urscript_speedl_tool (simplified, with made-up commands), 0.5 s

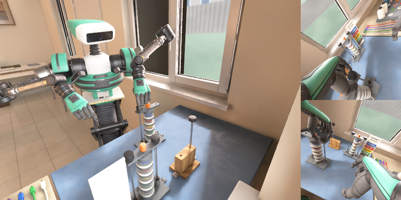R -288 349 616, 25 94 22, 68 -1 -74, 49, tips 15 3 124, 15 90 125, 6 44 75, -10 40 66, -22 39 59. L -70 332 665, -2 100 1, -22 -2 98, 24, tips 15 -19 124, 15 -74 125, 6 -43 74, -10 -40 66, -21 -39 59. Base. Camera 583, -2 41 91, 100 5 0

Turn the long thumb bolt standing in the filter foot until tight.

right: speedl(in_tool([0.000, 0.000, 0.000, 0.00, 0.00, 0.00]), a=5)
right: rq_move(126)
right: set_thumb([0.000, 0.000, 0.000])
right: set_index([0.000, 0.000, 0.000])
right: set_middle([0.000, 0.000, 0.000])
right: set_ring([0.000, 0.000, 0.000])
right: set_little([0.000, 0.000, 0.000])
left: speedl(in_tool([0.000, -0.002, 0.001, 0.00, 0.03, -1.93]), a=5)
left: rq_move(188)
left: set_thumb([0.000, 0.000, 0.000])
left: set_index([0.000, 0.000, 0.000])
left: set_middle([0.000, 0.000, 0.000])
left: set_ring([0.000, 0.000, 0.000])
left: set_little([0.000, 0.000, 0.000])
set_base([0.000, 0.000, 0.000])
